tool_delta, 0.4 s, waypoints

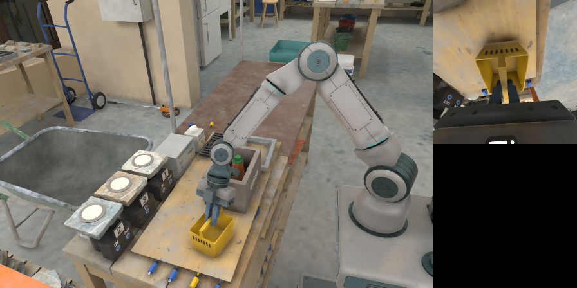R -58 756 680, -21 92 -34, 84 -1 -54, 11. Base. Camera 867, -3 57 82, 100 6 0

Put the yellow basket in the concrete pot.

R481498445506500512489 B500500500
